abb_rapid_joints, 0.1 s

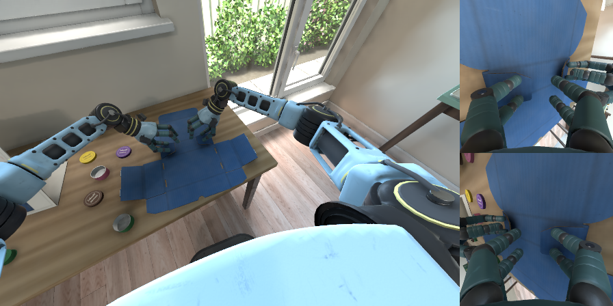R joints 67 28 -71 67 -80 68 -61, 571 -47 49, 0 61 -79, 1 -79 -61, 44, tips 19 -30 131, 19 30 131, -19 30 131, -19 -30 131. L joints 74 32 -85 68 -68 62 -64, 570 63 50, 0 -61 -79, 0 -79 61, 44, tips 19 30 131, 19 -30 131, -19 -30 131, -19 30 131. Torso joints 588. Base. Head -20 55. Camera 122 -25 536, 53 -20 -82, -35 -94 0
T_ROB_R: MoveAbsJ [66.6,27.6,-71.0,67.0,-79.9,67.8,-61.2], vmax, fine, tool0;
T_ROB_R: g_MoveTo 44.2;
T_ROB_R: Set_thumb [18.6,-30.4,130.8];
T_ROB_R: Set_index [18.6,30.0,131.1];
T_ROB_R: Set_middle [-18.6,30.0,131.1];
T_ROB_R: Set_ring [-18.6,-30.1,131.1];
T_ROB_L: MoveAbsJ [74.4,31.6,-84.8,68.4,-67.7,61.9,-64.0], vmax, fine, tool0;
T_ROB_L: g_MoveTo 43.8;
T_ROB_L: Set_thumb [18.6,29.7,130.7];
T_ROB_L: Set_index [18.6,-30.3,130.9];
T_ROB_L: Set_middle [-18.6,-29.6,131.2];
T_ROB_L: Set_ring [-18.6,29.8,131.0];
Set_torso [587.7];
Set_base [0.0,0.0,0.0];
Set_head [-20.3,55.3];

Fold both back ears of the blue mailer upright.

T_ROB_R: MoveAbsJ [66.1,26.9,-71.1,66.2,-80.0,67.2,-61.7], vmax, fine, tool0;
T_ROB_R: g_MoveTo 43.9;
T_ROB_R: Set_thumb [18.6,-30.6,130.5];
T_ROB_R: Set_index [18.6,29.9,130.7];
T_ROB_R: Set_middle [-18.6,29.7,131.0];
T_ROB_R: Set_ring [-18.6,-30.9,131.1];
T_ROB_L: MoveAbsJ [73.8,31.0,-85.0,67.9,-68.0,61.1,-64.2], vmax, fine, tool0;
T_ROB_L: g_MoveTo 43.5;
T_ROB_L: Set_thumb [18.6,30.4,130.4];
T_ROB_L: Set_index [18.6,-29.9,130.9];
T_ROB_L: Set_ring [-18.6,30.5,131.0];
Set_base [0.0,0.1,0.0];
